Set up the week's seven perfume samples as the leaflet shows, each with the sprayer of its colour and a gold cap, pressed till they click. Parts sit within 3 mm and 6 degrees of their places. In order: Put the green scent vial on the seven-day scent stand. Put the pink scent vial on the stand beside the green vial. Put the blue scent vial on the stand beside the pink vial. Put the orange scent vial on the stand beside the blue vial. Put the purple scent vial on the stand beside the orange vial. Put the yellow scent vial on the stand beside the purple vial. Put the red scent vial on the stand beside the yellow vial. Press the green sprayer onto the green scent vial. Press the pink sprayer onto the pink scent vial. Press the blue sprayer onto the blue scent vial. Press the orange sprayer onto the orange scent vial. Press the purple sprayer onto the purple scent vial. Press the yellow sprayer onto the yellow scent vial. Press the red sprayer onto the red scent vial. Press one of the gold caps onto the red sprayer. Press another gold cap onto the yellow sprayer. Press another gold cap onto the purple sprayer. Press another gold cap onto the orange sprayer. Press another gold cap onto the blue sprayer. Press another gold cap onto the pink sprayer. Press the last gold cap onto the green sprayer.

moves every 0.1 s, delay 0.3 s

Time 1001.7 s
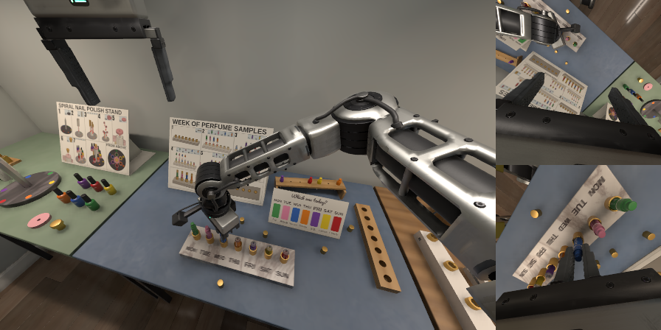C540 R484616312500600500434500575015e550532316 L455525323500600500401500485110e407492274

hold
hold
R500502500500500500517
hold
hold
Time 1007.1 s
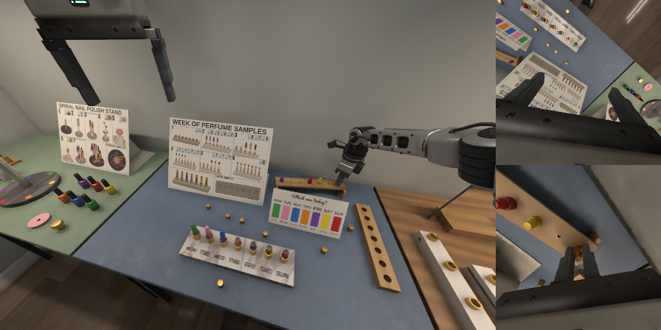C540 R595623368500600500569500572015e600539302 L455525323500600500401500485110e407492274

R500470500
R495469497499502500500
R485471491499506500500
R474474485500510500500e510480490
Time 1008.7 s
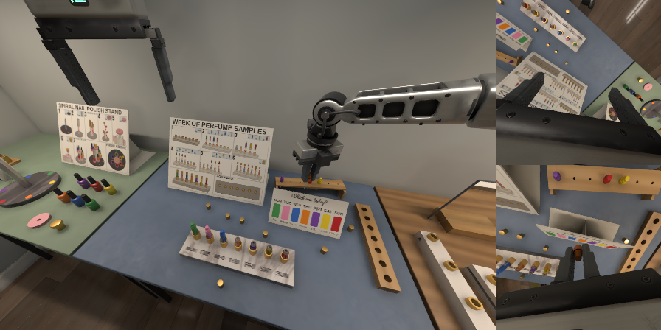C540 R543590339500600501599499512015e600516300 L455525323500600500401500485110e407492274

R454508472500517501500e466494516
R454509471500517501500
R454510471500518500500
R455510472500517500500
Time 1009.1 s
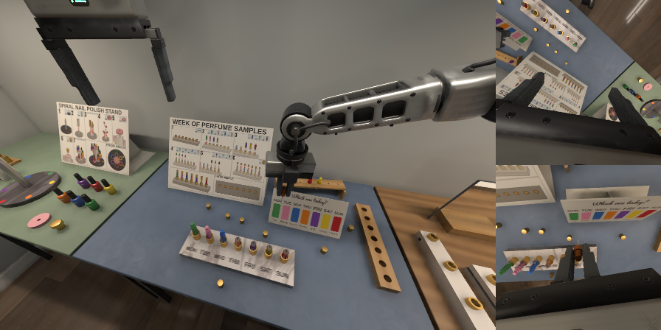C540 R522593326501600500599500486015e587513307 L455525323500600500401500485110e407492274

R457510473500516501500
R465510477500514501500
R474510483500510500500
R484509491500506500500
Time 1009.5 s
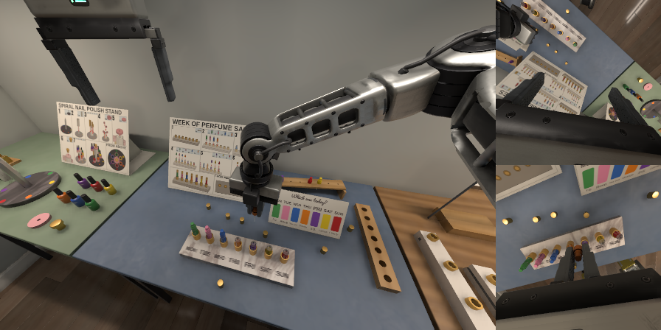C540 R502598314501600500592500461015e568513313 L455525323500600500401500485110e407492274

R494507497
R499504500
R500501500500500501500
hold
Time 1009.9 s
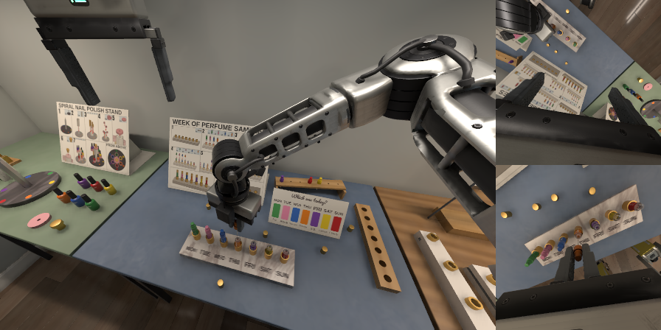C540 R495602309501600500588499452015e559515314 L455525323500600500401500485110e407492274

hold
hold
R501505500
R501510500
R501516500
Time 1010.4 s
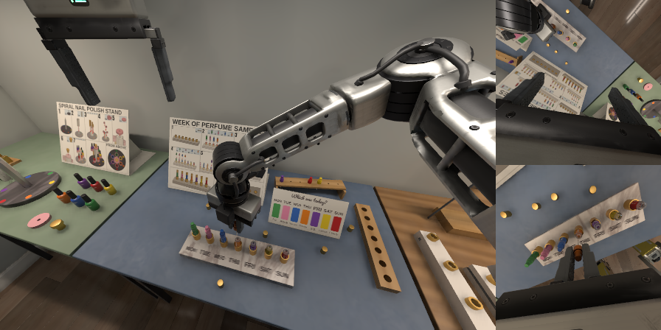C540 R495602309500600500588500452015e559515314 L455525323500600500401500485110e407492274

R501520500
R500521500e494510502
R500521500e493509502
R500517500
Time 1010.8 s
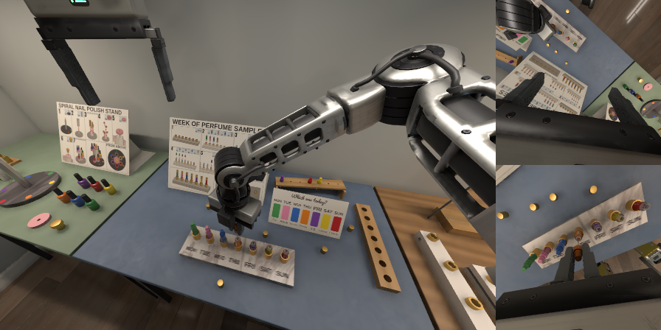C540 R495607309500600500588500452015e558519315 L455525323500600500401500485110e407492274

R500513499
R500506500
hold
R500500500
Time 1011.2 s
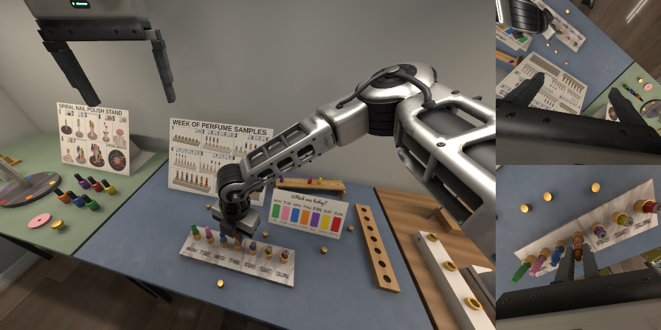C540 R495616309500600500588500452015e556524316 L455526323500600500401500485110e407492274

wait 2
R500503500
R500506500
R500507500
R501508500
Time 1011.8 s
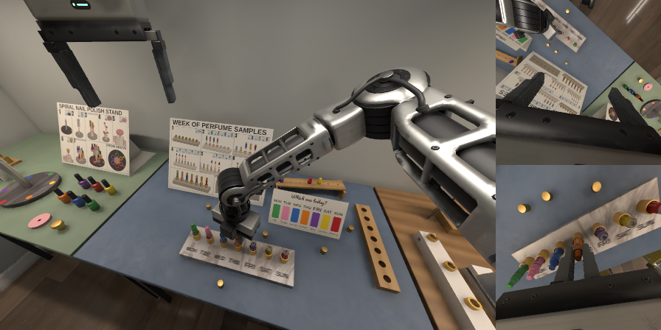C540 R495617309500600500588500452015e556524316 L455525323500600500401500485110e407492274

R501508500
R501506500
R501500500
R501494500
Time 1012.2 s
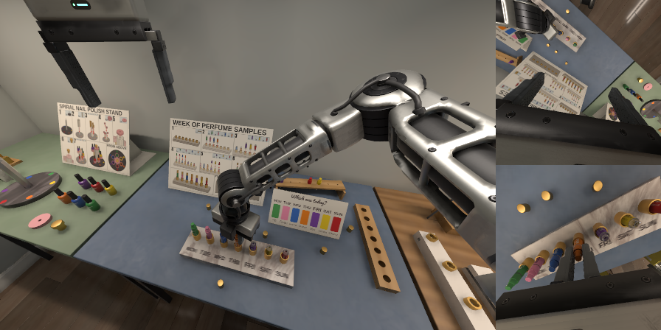C540 R495618309500600500588501452015e555525316 L455525323500600500401500485110e407492274

R500493500
hold
R500499500
hold
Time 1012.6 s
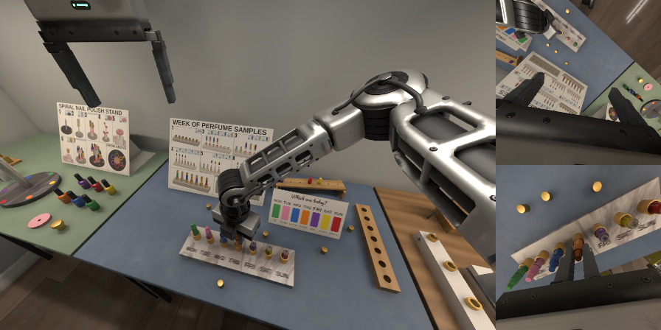C540 R495617309500600500588500452015e556524316 L455526323500600500401500485110e407492274

R500500500
R500504500
R500508500
R500507500
hold
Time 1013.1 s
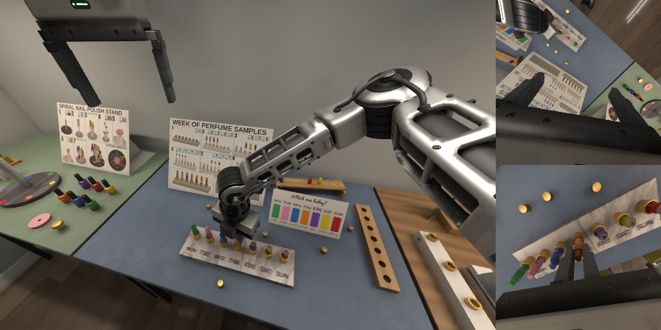C540 R495617309500600500588500452015e556524316 L455525323500600500401500485110e407492274

hold
R500502500500500500517
hold
hold
hold
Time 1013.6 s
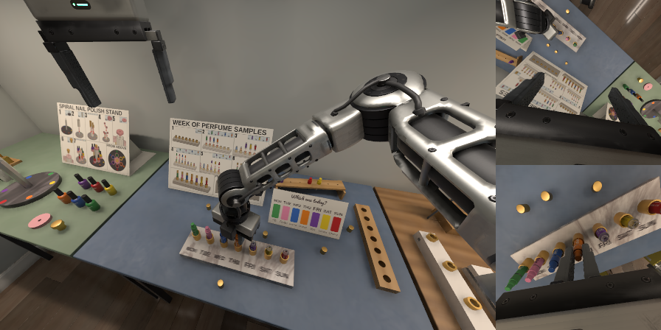C540 R495618309500600500588500452017e556525316 L455525323500600500401500485110e407492274

R500494500
R500484500
R502475503500502500500
R506470508500505500500
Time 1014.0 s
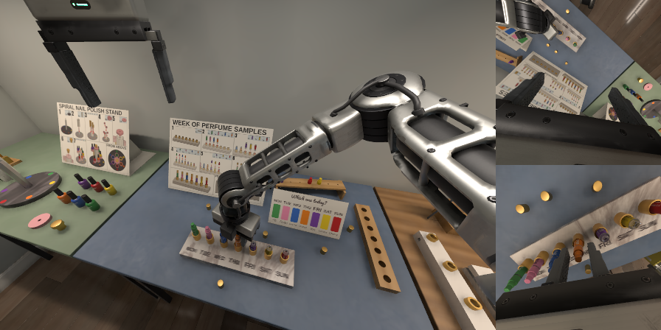C540 R495619309500600500588500452032e556525316 L455525323500600500401500485110e407492274

R512474515500509500500
R519484522500513500500
R523492527500516500500
R524495529499518499500e521494495
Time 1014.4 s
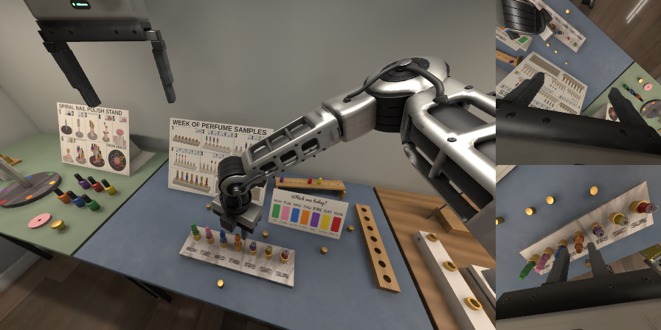C540 R497607311500600500585500447032e562518315 L455525323500600500401500485110e407492274

R523495528500518499500e519495495
R522494528500517500500e518499496
R523495529500517500500
R523496529500518500500
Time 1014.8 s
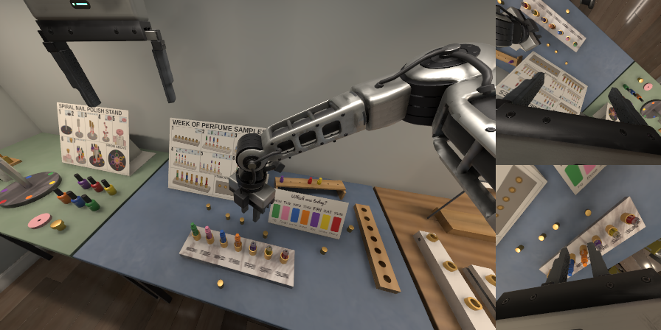C540 R507603323500600500569500428032e571515313 L455525323500600500401500485110e407492274

R522496529500518500500
R522497530500517499500
R522499529500517499500
R523500528501517500500
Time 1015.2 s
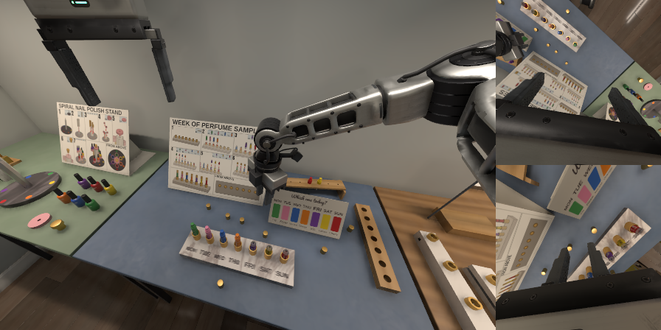C540 R517601336500600500547500412032e579516311 L455525323500600500401500485110e407492274

R524501526501517500500
R524503525500518500500
R523505524500518500500
R523508523500517500500
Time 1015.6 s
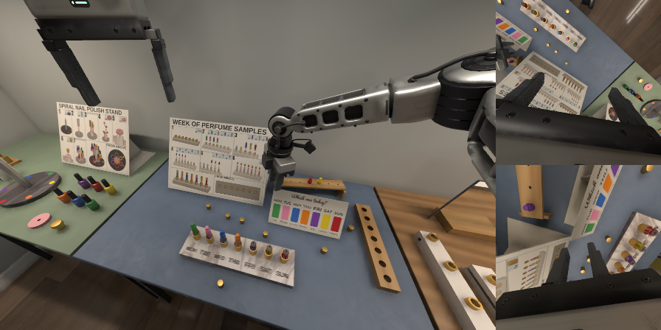C540 R527600348500600500522500403032e582518310 L455525323500600500401500485110e407492274

R522511523500517500500
R518514525501517500500
R509517527501514500500
R498518526500509500500
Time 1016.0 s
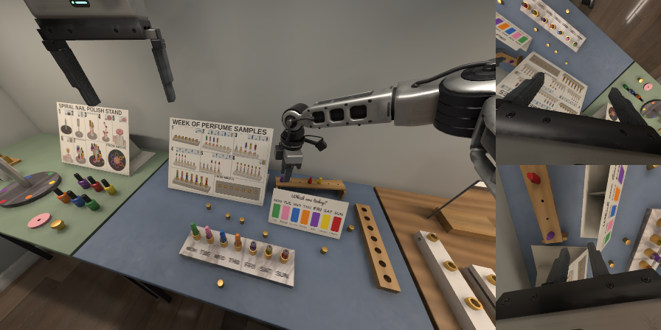C540 R538603359500600499495499400032e583522311 L455525323500600500401500485110e407492274

R491517521500505499500
R490515514
R493510508501500500500
hold
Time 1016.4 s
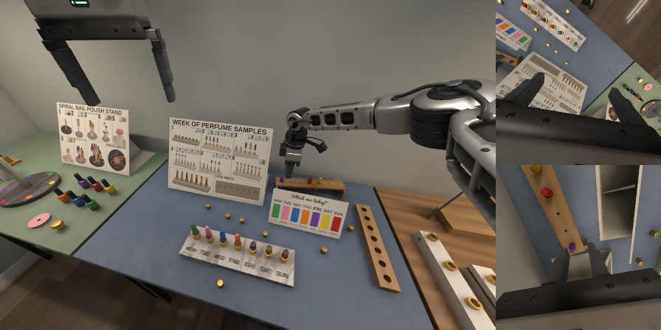C540 R540611370500600499477499403032e575530314 L455525323500600500401500485110e407492274

R500501500
hold
R500500500
R500505500
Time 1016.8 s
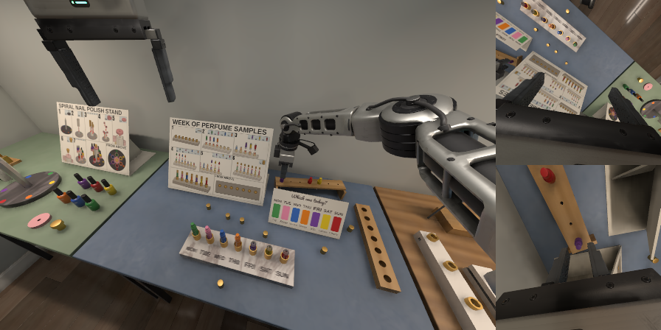C540 R538614373500600500476500403032e572532315 L455525323500600500401500485110e407492274

R499514499
R499519499
R500518500
R500513500
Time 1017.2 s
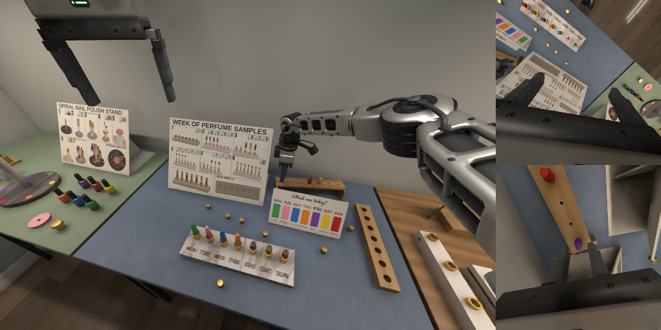C540 R538616373500600500476500403032e571534315 L455525323500600500401500485110e407492274

R500507500
R500504500
hold
hold
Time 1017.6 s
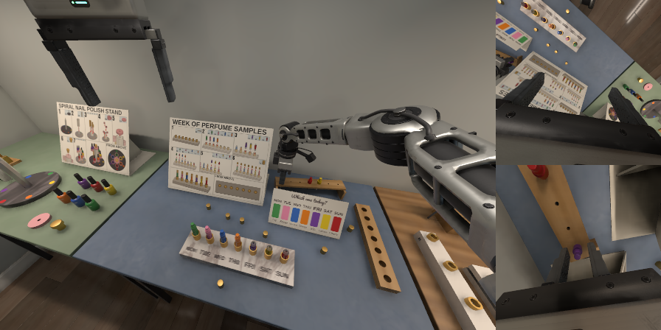C540 R538623372500600500476500403032e570538315 L455525323500600500401500485110e407492274

hold
R500499500500500500468
hold
hold
hold
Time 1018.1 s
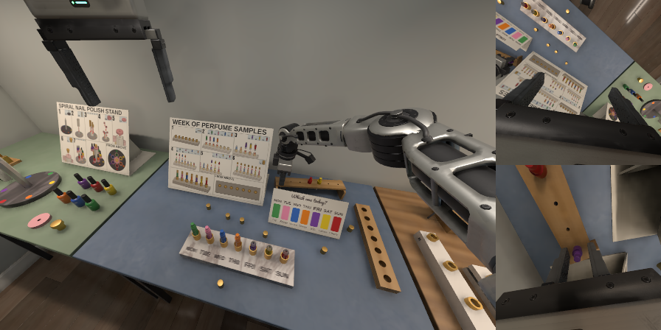C540 R538623372500600500476500403032e569538315 L455525323500600500401500485110e407492274

R500495500
R500485500
R500476500
R500470500
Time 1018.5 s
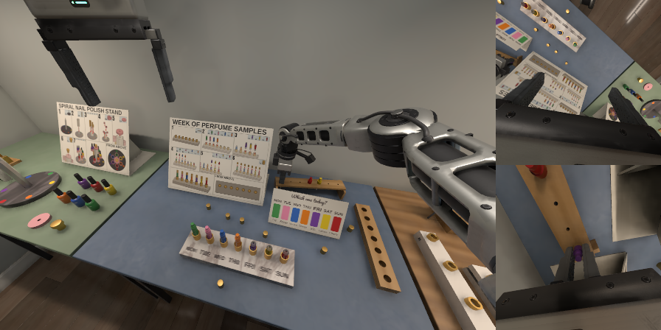C540 R538623372500600500476500403015e570538315 L455525323500600500401500485110e407492274

R502468496
R506468489500498500500
R508469479500494500500e525471490
R508469469499490500500
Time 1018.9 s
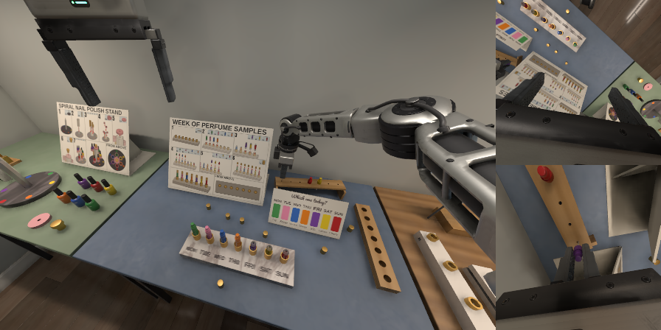C540 R538612372500600500476500403015e574530314 L455525323500600500401500485110e407492274

R502471464499487500500
R493477466499484500500
R486483471499482500500
R482488473499481500500
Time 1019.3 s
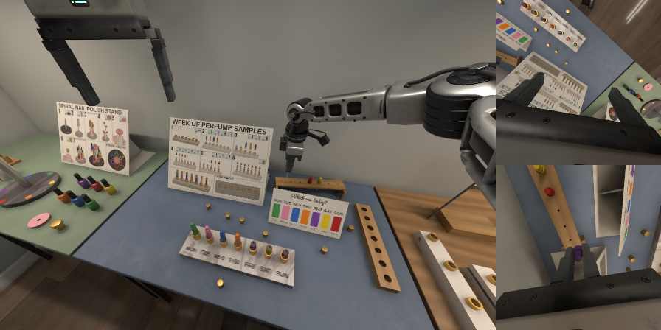C540 R541598362500600501487501401015e586517309 L455525323500600500401500485110e407492274

R481492474500482500500
R481496474500482500500
R481499473499482500500
R481502471499482500500
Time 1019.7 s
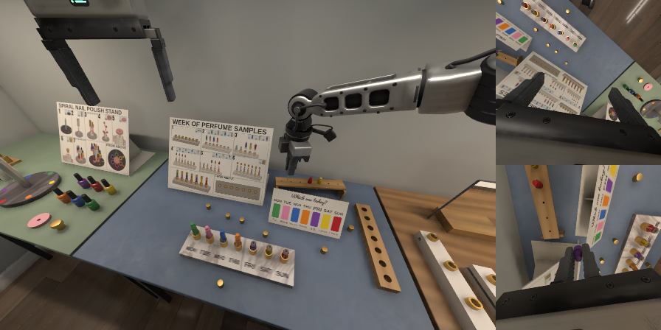C540 R534591349500600500514500401015e588513306 L455525323500600500401500485110e407492274

R481505471500482500500
R482507470500482500500
R482508469500482500500e491497503
R482508470500483500500e488497504
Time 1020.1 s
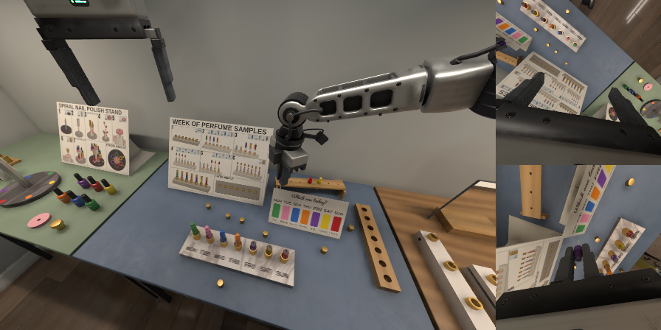C540 R526591336500600500541500409015e586512307 L455525323500600500401500485110e407492274

R482508470499483500500e487499505
R481509471499482500500
R480509471500482500500
R480508471500482501500
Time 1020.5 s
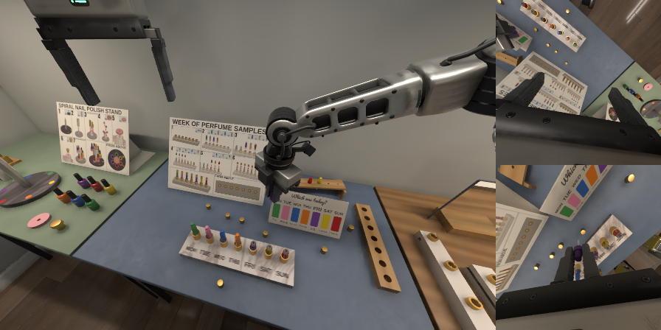C540 R518594323501600501564500423015e581511309 L455525323500600500401500485110e407492274

R483509474500484501500
R487511479499488500500
R491510487499493500500
R496507494500497500500
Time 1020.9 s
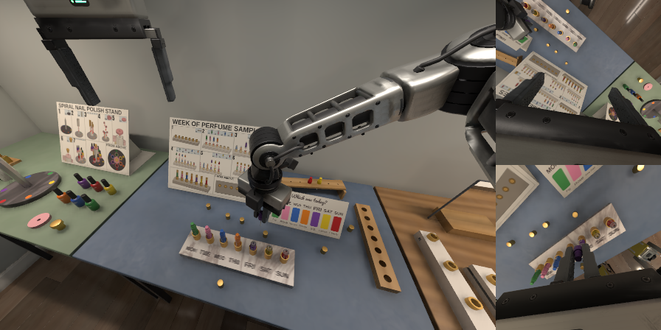C540 R509598310500600500583500444015e573512312 L455525323500600500401500485110e407492274

R500505499
hold
hold
hold
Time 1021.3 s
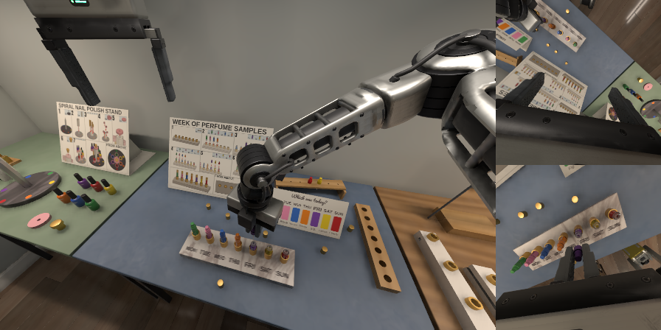C540 R506602305500600500588500452015e569514313 L455525323500600500401500485110e407492274

R500504500
R500510500
R500516500
R500519500
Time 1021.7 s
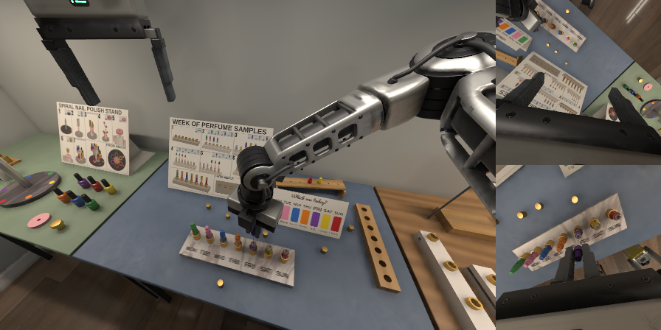C540 R506603306500600500587500451015e569514313 L455525323500600500401500485110e407492274

R500521500
R500521500
R500517500
R500512500e495505501
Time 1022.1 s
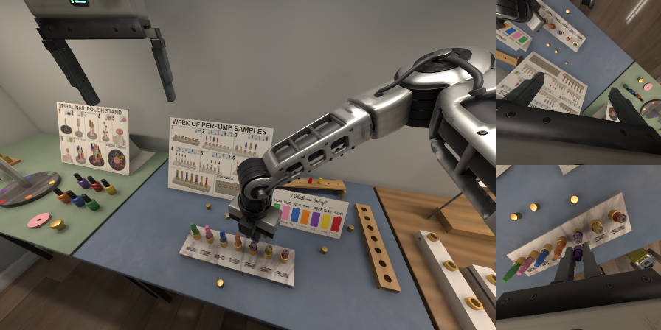C540 R506611306500600500587499451015e567519315 L455525323500600500401500485110e407492274

R500507500
hold
hold
hold
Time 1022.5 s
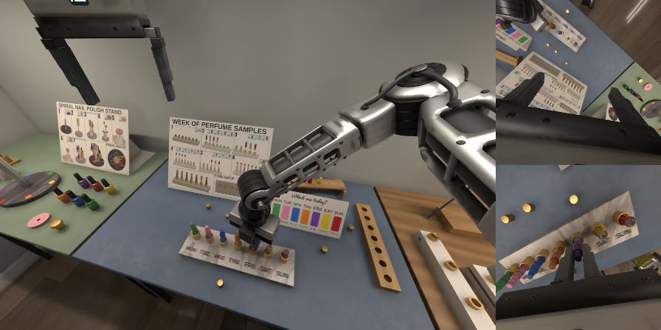C540 R506616306500600500587500452015e566522315 L455524323500600500401500485110e407492274

R500503500
R500506500
R500507500
R501508500
R501509500
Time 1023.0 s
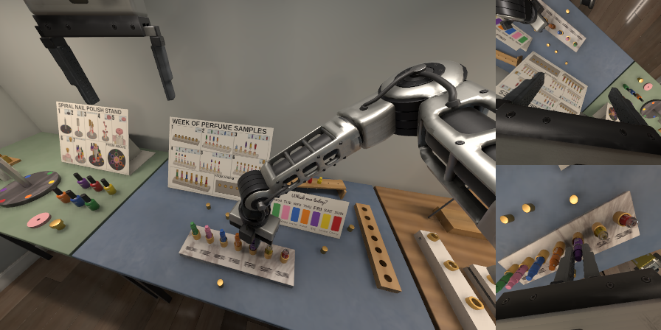C540 R506617306500600500587500451015e565522315 L455524323500600500401500485110e407492274

R501507499
R501500499
R501494499
R500493499
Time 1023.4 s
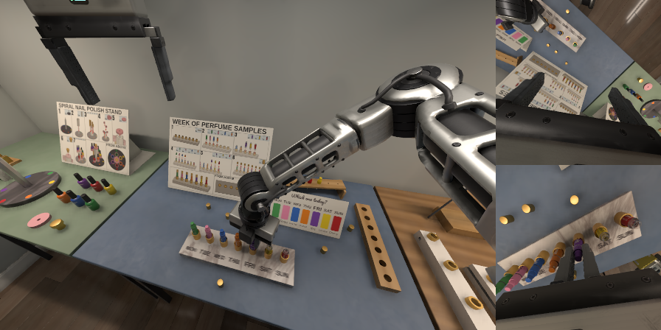C540 R506617306500600500587500451015e565523316 L455524323500600500401500485110e407492274

hold
hold
hold
R500504500
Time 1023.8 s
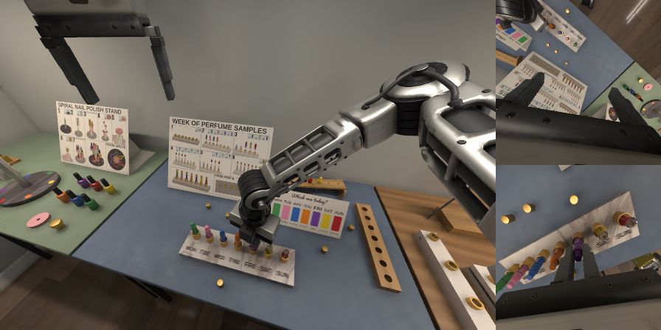C540 R506615306500600500587500451015e566522315 L455524323500600500401500485110e407492274

R500508500
R500507500
hold
hold
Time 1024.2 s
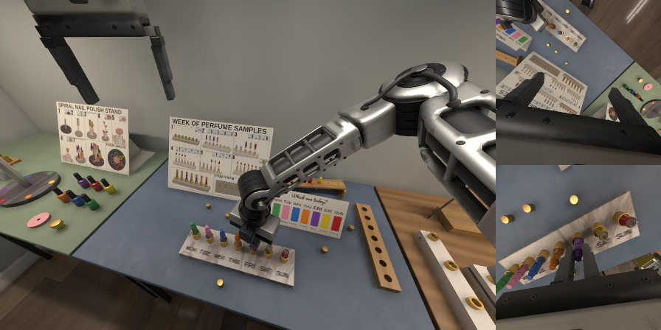C540 R506617306500600500587500451015e566523315 L455524323500600500401500485110e407492274

R500502500500500500517
hold
hold
R500500500
R500494500
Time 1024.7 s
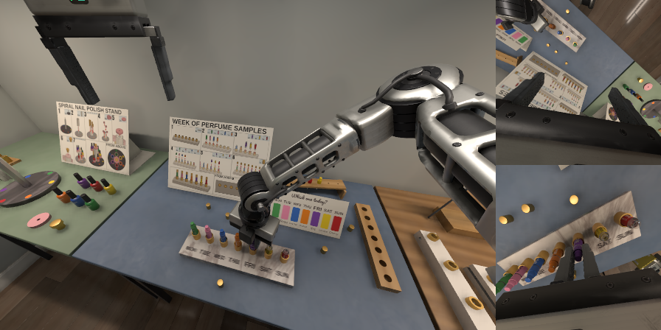C540 R506617306500600500587500451031e565523315 L455524323500600500401500485110e407492274

R500483500
R504474504500498500500
R511469510500494500500e519478493
R521473520500490500500
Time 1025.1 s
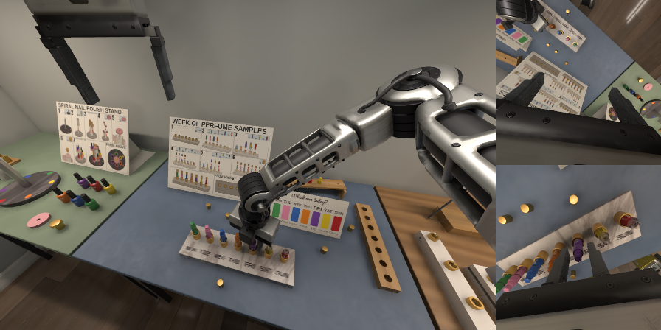C540 R506616306500600500587500451032e566521315 L455524323500600500401500485110e407492274

R531484530500485500500
R538493536499482500500
R539494538500481500500
R539494537500481500500
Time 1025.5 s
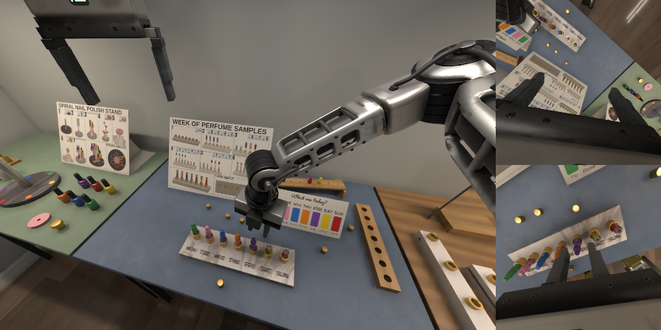C540 R513604312500600500592500462032e578515311 L455525323500600500401500485110e407492274

R539494537500481499500
R538496537500481499500e521503489
R538497537500481500500e516503491
R538499536500481500500
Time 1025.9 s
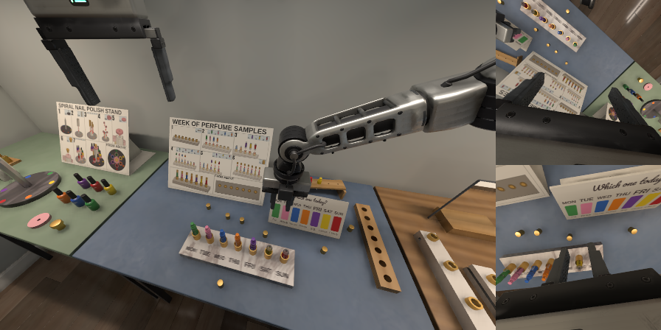C540 R530602328500600500599500489032e593517305 L455525323500600500401500485110e407492274

R537503535501481500500
R535507533501481500500
R534510531500481499500
R534513530500481499500
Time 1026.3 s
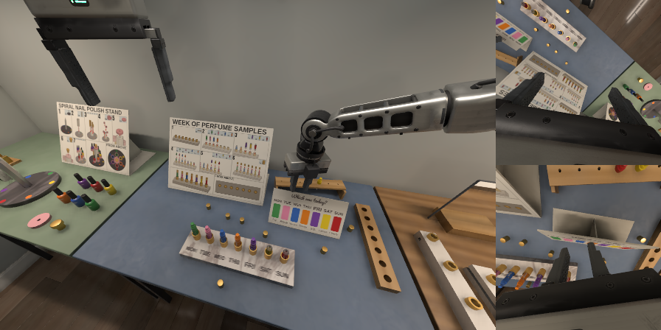C540 R547601344500600499598500518032e599520302 L455525323500600500401500485110e407492274

R534515529501481500500
R532516527501482500500
R528515525501484500500
R522513520501487500500
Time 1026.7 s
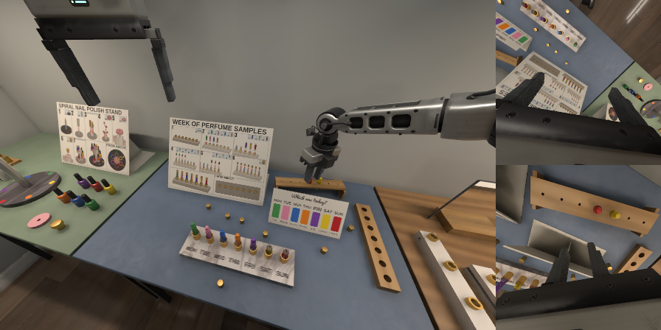C540 R563606358500600499589500545032e599526302 L455525323500600500401500485110e407492274

R515513514500491500500
R508510508500495499500
R503504503
hold
